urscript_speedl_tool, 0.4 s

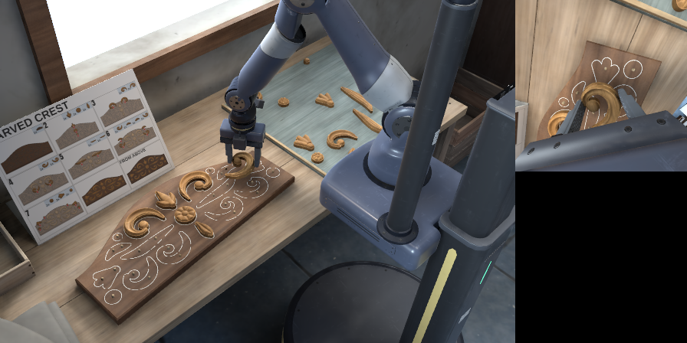R -34 1054 1110, 1 100 1, 98 0 -20, 63. Base. Camera 1136, 0 70 71, 100 0 0

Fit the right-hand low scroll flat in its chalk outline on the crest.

speedl(in_tool([-0.242, -0.005, 0.027, -0.01, -0.01, 0.95]), a=5)
rq_move(131)
set_base([0.000, 0.000, 0.000])
